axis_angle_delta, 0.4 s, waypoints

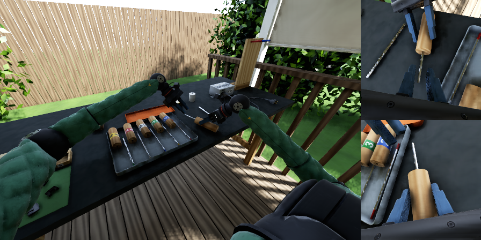R 597 -441 35, 58 46 -67, 44 -87 -22, 39. L 690 -375 82, -46 -53 -71, -35 85 -40, 20. Camera 138 -48 455, 72 -39 -57, -48 -88 0

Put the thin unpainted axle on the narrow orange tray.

right position: -0.1 -0.1 0.5; rotation: 0.37 -0.93 -0.02 2.1; gripper: 0.0
left position: -0.2 -1.5 -3.0; rotation: -0.78 -0.48 0.41 0.1
